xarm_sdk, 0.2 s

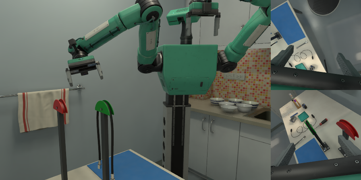R 481 -543 422, 76 28 -58, 20 -96 -20, 110. L 422 -52 611, 0 0 -100, 0 100 0, 110. Camera 1281 -402 499, -99 7 -15, 7 100 0
right.set_servo_cartesian([480.8, -543.1, 421.6, -160.7, -52.1, -3.6])
right.set_gripper_position(850)
left.set_servo_cartesian([422.1, -51.8, 611.2, 179.9, -0.1, -179.9])
left.set_gripper_position(850)

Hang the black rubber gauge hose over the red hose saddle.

right.set_servo_cartesian([490.8, -544.0, 407.0, -161.4, -59.6, 2.5])
left.set_servo_cartesian([422.0, -51.8, 611.2, 180.0, -0.1, -179.9])
